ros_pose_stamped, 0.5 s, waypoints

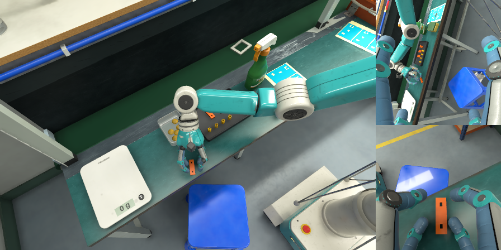R 540 -469 34, 30 59 -75, 40 -79 -47, 43, tips 0 -28 123, 28 0 123, 0 28 123, -29 0 123. L 402 61 295, -38 -80 -47, -82 53 -24, 126, tips 0 73 123, 73 0 123, 0 -73 123, -73 0 123. Camera 631 -283 683, -21 -43 -88, -85 53 -6
right_pose: {position: {x: 0.5402, y: -0.4691, z: 0.0343}, orientation: {x: -0.924, y: -0.150, z: -0.207, w: 0.286}}
right_gripper: {position: 0.0428}
right_thumb: {thumb_x: 0.0000, thumb_y: -0.0279, thumb_z: 0.1231}
right_index: {index_x: 0.0281, index_y: 0.0000, index_z: 0.1232}
right_middle: {middle_x: 0.0000, middle_y: 0.0284, middle_z: 0.1229}
right_ring: {ring_x: -0.0285, ring_y: 0.0000, ring_z: 0.1230}
left_pose: {position: {x: 0.4021, y: 0.0608, z: 0.2946}, orientation: {x: 0.356, y: -0.780, z: 0.331, w: 0.395}}
left_gripper: {position: 0.1261}
left_thumb: {thumb_x: 0.0000, thumb_y: 0.0727, thumb_z: 0.1231}
left_index: {index_x: 0.0728, index_y: 0.0000, index_z: 0.1231}
left_middle: {middle_x: 0.0000, middle_y: -0.0728, middle_z: 0.1231}
left_ring: {ring_x: -0.0728, ring_y: 0.0000, ring_z: 0.1231}

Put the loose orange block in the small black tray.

right_pose: {position: {x: 0.5457, y: -0.4668, z: 0.0246}, orientation: {x: -0.924, y: -0.150, z: -0.206, w: 0.287}}
right_gripper: {position: 0.0429}
right_thumb: {thumb_x: 0.0000, thumb_y: -0.0280, thumb_z: 0.1231}
right_index: {index_x: 0.0287, index_y: 0.0000, index_z: 0.1232}
right_middle: {middle_x: 0.0000, middle_y: 0.0285, middle_z: 0.1228}
right_ring: {ring_x: -0.0286, ring_y: 0.0000, ring_z: 0.1229}
left_pose: {position: {x: 0.4022, y: 0.0608, z: 0.2946}, orientation: {x: 0.356, y: -0.780, z: 0.331, w: 0.394}}
